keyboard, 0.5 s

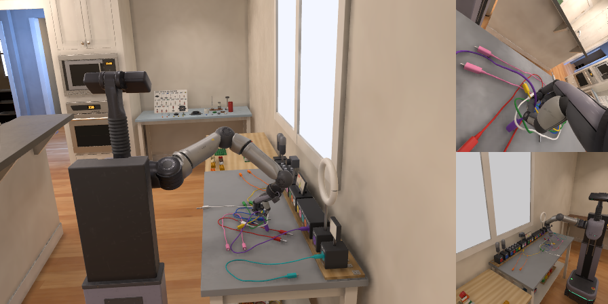R 109 703 1367, 0 100 0, -88 0 48, 0, tips 14 35 90, 16 42 91, 5 38 53, -8 36 47. Base. Camera 1582, -1 29 96, 100 4 0

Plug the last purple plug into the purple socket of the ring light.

> a17 f44 s30
